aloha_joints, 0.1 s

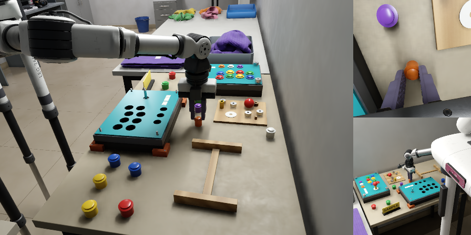R joints 28 98 -106 88 -81 75 -41, 788 137 38, 0 -1 -100, 99 15 0, 22. Torso joints 609. Base. Camera 1004 -554 480, -33 78 -52, 93 35 -7
[0.483, 1.711, -1.845, 1.530, -1.419, 1.315, -0.714, 0.20, 0.609, 0.000, 0.000, 0.000]

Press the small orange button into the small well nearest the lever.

[0.483, 1.712, -1.845, 1.530, -1.419, 1.316, -0.714, 0.00, 0.609, 0.000, 0.000, 0.000]
